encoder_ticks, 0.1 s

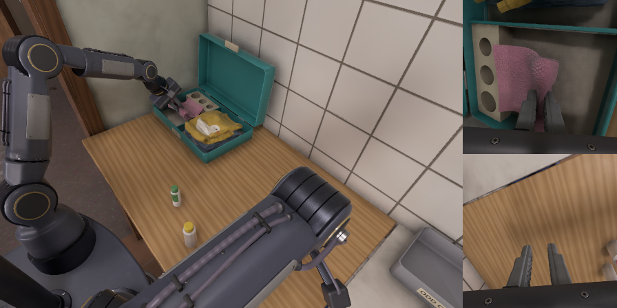R joints -21 -12 -26 97 -22 77 -74, 365 -362 211, 26 3 -97, -90 38 -23, 20. L joints 3 31 -12 83 -4 34 70, 622 329 51, 49 -5 -87, -86 9 -50, 9. Torso joints 405. Base. Camera 125 -417 670, 52 48 -71, 70 -72 3
1810,1914,1754,3153,1801,2923,1207,20,2079,2399,1910,2989,2001,2440,2845,9,405,0,0,2048

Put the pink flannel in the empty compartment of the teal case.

1810,1915,1754,3153,1801,2922,1207,20,2074,2402,1899,2996,1992,2463,2852,6,405,0,0,2048
